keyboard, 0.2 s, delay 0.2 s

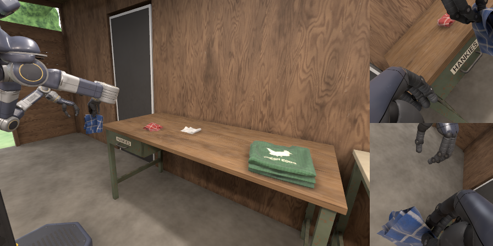R -638 286 1196, 0 100 0, -74 0 67, 0, tips 16 41 122, 21 56 125, 4 57 124, -12 53 122, -27 55 109. L -832 302 1270, 15 99 9, -84 17 -52, 30, tips 15 -25 124, 21 -69 125, 4 -69 125, -12 -70 121, -28 -72 110. Base. Camera 1243, 1 26 97, 100 -2 0

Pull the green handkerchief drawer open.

R> f10 w1 x1 L> f10 x1
